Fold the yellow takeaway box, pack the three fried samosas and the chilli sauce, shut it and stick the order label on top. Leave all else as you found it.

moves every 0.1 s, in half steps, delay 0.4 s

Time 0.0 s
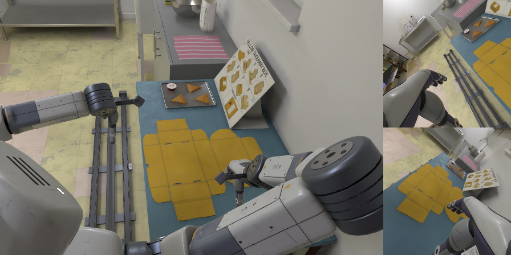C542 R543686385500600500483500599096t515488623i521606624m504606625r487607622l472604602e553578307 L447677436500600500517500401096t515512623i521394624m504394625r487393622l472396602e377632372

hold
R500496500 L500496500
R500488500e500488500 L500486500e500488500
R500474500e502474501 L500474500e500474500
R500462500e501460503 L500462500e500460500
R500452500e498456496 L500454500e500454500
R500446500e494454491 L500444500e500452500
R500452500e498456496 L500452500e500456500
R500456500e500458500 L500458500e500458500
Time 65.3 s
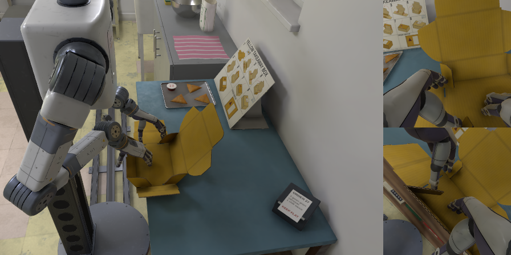C542 R459737453490599495592511538096t515488623i521606624m504608625r487607622l473603603e406676370 L475732480517588456407500463080t515498626i521404626m504403625r487401621l473401605e368662507

Lt500505499
Lt500504499i501498500
Lt500504500m500499500
Lt500503500
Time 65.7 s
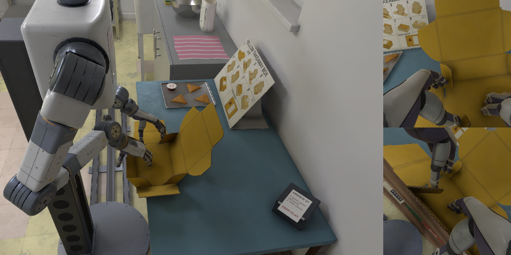C542 R459737453490599495592511538096t515488623i521606624m504607625r487607622l473603603e406676370 L475732480517588456407500463079t515498626i520405626m504403625r487401621l473401605e368662507

Rm500505500
hold
Lt500498500i500501500m500501500
Rm501504501 Lt500497500i500502500
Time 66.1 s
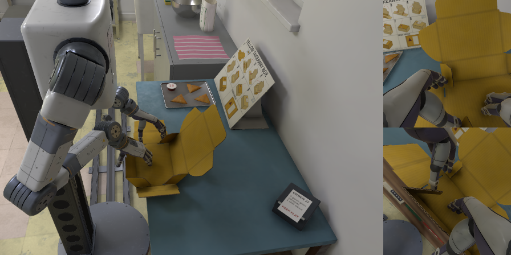C542 R459737453490599495592511538096t515488623i521606624m504607625r487607622l473603603e406676370 L475732480517588456407500463084t515501625i521403626m504402625r487401621l473401605e368662507

hold
Lt501500500i500501500
Lt500502500i500499500
Lt500503500
Rm501504501 Lt500504500m500499500
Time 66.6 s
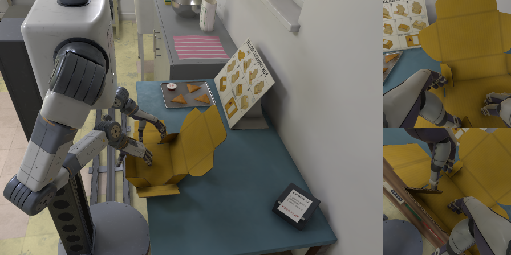C542 R459737453490599495592511538096t515488623i521606624m504607625r487607622l473603603e406676370 L475732480517588456407500463080t515499625i521404626m504403625r487401621l473401605e368662507

Lt500503499
hold
Rm500503501 Lt501499500m500501500
hold
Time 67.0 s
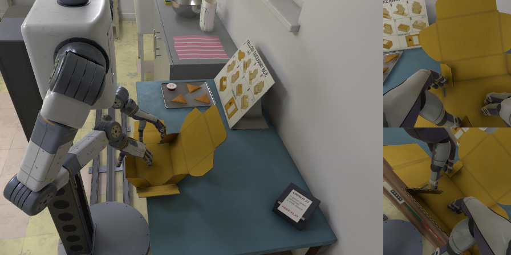C542 R459737453490599495592511538096t515488623i521606624m504607625r487607622l473603603e406676370 L475732480517588456407500463082t514500626i521404626m504403625r487401621l473401605e368662507

Lt501500500
Lt500502500m500499500
hold
hold
hold
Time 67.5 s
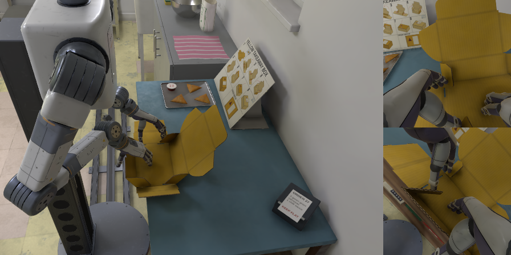C542 R459737453490599495592511538096t515488623i521606624m504607625r487607622l473603603e407676370 L475732480517588456407500463082t515500625i521404626m504403625r487401621l473401605e368662507

Lt500499500m500501500
Lt501498500i500501500
hold
hold
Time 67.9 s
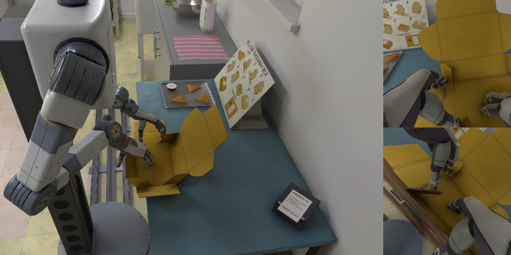C542 R459737453490599495592511538096t515488623i521606624m504607625r487607622l473603603e407676370 L475732480517588456407500463083t515501625i521404626m504402625r487401621l473401605e368662507

Lt500502500i500499500
hold
Lt500503500m500499500
Rm501503501 Lt500503499
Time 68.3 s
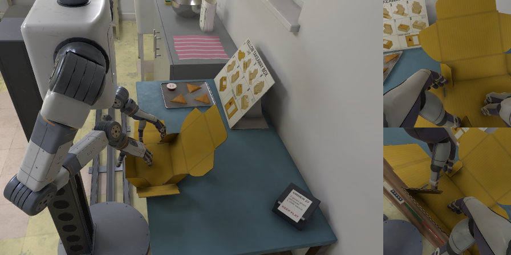C542 R459737453490599495592511538096t515488623i521606624m504607625r487607622l473603603e407676370 L475732480517588456407500463080t515499625i521404626m504403625r487401621l473401605e368662507

Lt500501499
Lt500499500i500501500m500501500
hold
Lt501501500i501500500
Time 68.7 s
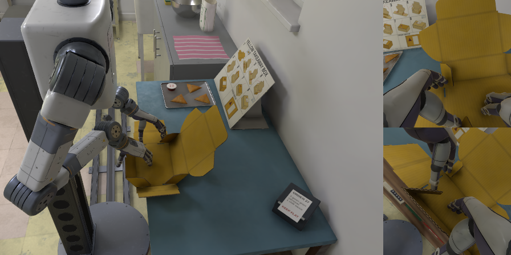C542 R459737453490599495592511538096t515488623i521606624m504607625r487607622l473603603e407676370 L475732480517588456407500463082t515501626i520404626m504402625r487401621l473401605e368662507

Lm500499500
Lt500503500i501499500
Rm501502502
hold
Lt500499500
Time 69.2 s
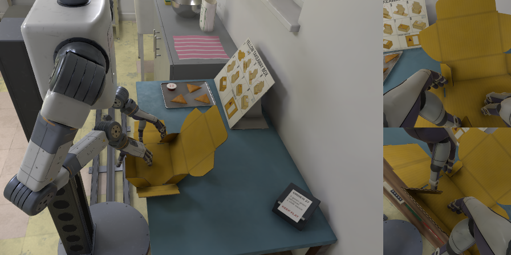C542 R459737453490599495592511538096t515488623i521606624m504607625r487607622l473603603e407676370 L475732480517588456407500463081t515500625i521404626m504403625r487401621l473401605e368662507

Lt501495500i500503500m500502500
Lt501492500i500504500
Lt501495500i500503500
Rm501503501 Lt500501500i500499500
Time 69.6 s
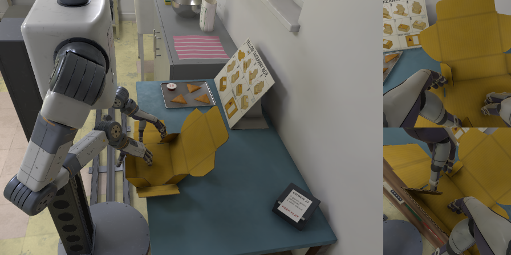C542 R459737453490599496592511538096t515488623i521606624m504606626r487607622l473603603e407676370 L475732480517588456407500463084t515502626i521403626m504402625r487401621l473401605e368662507

Lt500505500m500499500
Lt500506500i500497500
Lt500505499
Lt500504499m500499500
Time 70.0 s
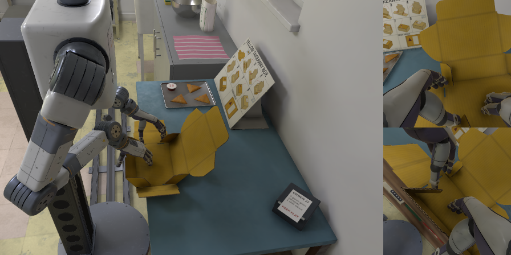C542 R459737453490599496592511538096t515488623i521606624m504606626r487607622l473603603e407676370 L475732480517588456407500463074t515494626i521407626m504404625r487401621l473401605e368662507

hold
Rm501503500 Lt500503499i500499499
hold
Lt500503500
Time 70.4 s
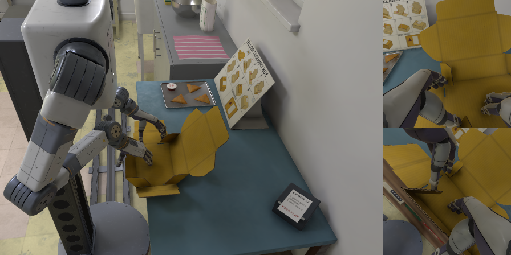C542 R459737453490599496592511538096t515488623i521606624m504606626r487607622l473603603e407676370 L475732480517588456407500463080t515499626i521404626m504403625r487401621l473401605e368662507

Li501499500
Rm500503501
hold
Li500499500
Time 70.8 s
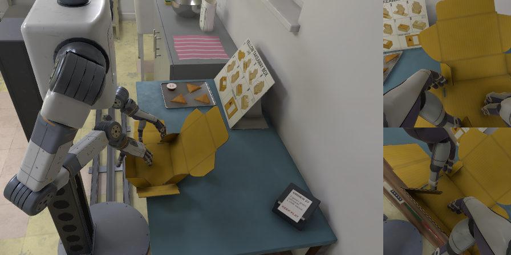C542 R459737453490599495592511538096t515488623i521606624m504607625r487607622l473603603e407676370 L475732480517588456407500463083t515501625i520404625m504403625r487401621l473401605e368662507

Rm500503502
hold
Rm501502502
Lt501500500
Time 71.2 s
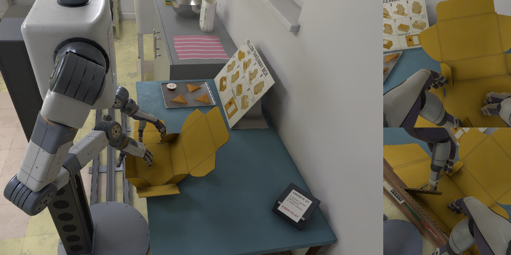C542 R459737453490599495592511538096t515488623i521606624m504607625r487607622l473603603e407676370 L475732480517588456407500463085t514503625i521403625m504403625r487401621l473401605e368662507

Li500501500
hold
hold
hold
Li501500500
hold
Lt500501499
Rm500503501 Li500499500
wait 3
Lt500502500
Rm501503501
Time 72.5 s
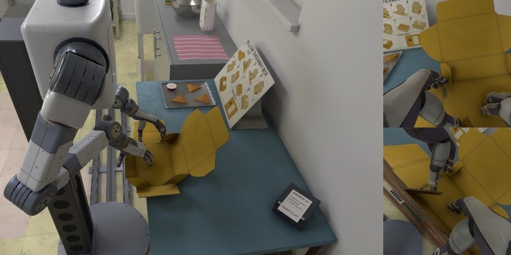C542 R459737453490599496592511538096t515488623i521606624m504606625r487607622l473603603e407676370 L475732480517588456407500463085t515502624i521402625m504403625r487401621l473401605e368662507

hold
hold
hold
hold
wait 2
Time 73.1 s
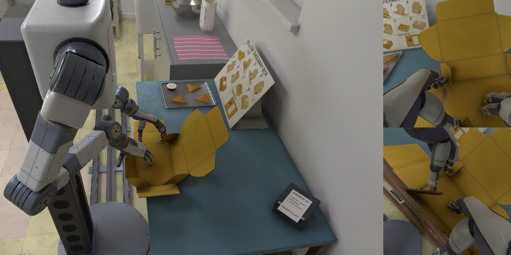C542 R459737453490599495592511538096t515488623i521606624m504606625r487607622l473603603e407676370 L475732480517588456407500463085t514503625i521402625m504403625r487401621l473401605e368662507

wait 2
L493496541499504502500m500499500e500490571
L487490577496508502500t501504500i500497500m500497500r500498500l500498499e506478634
R497520498 L489490574493516507500t501507499i500495500m500493500r500494500l499495498e522474653
L497496543488520511500t500507499m500492500l499494497
L502498520487522513500t500505499i500495499r500495500
L501498513487522513500r500497500
L503498514487524513500
